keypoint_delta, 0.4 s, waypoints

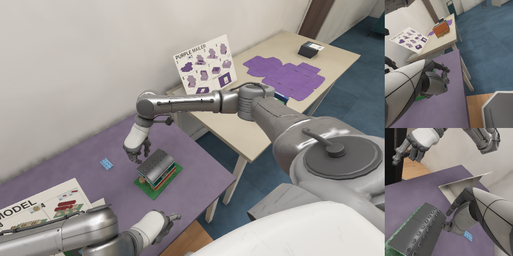R -192 618 380, 0 100 0, -57 0 -82, 8, tips 16 33 134, 17 68 136, 7 47 80, -11 44 71. L -87 651 118, 10 99 -4, -46 1 -89, 0, tips 27 -85 102, 31 -119 131, 5 -43 71, -11 -40 63. Base. Camera 778, 0 76 65, 100 0 0

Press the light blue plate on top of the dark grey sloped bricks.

R501498496502500505497501498t501500500i500500500m500500499r500500500 L501499497499501500499501500t500500500i500500500m500500499r500500500 B450494590
